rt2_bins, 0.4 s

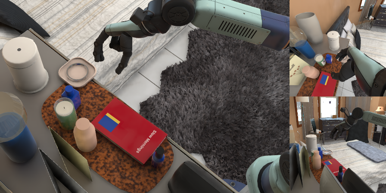R 581 -230 192, 32 48 -82, 71 -69 -12, 49, tips 15 15 124, 24 79 125, 6 79 125, -10 40 66, -21 39 59. Camera 576 290 931, -9 -49 -87, -100 8 6

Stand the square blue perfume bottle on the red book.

0 178 119 96 109 125 147 124 128 128 128 128 128 128 128 128 128 128 128 128 128 128 128
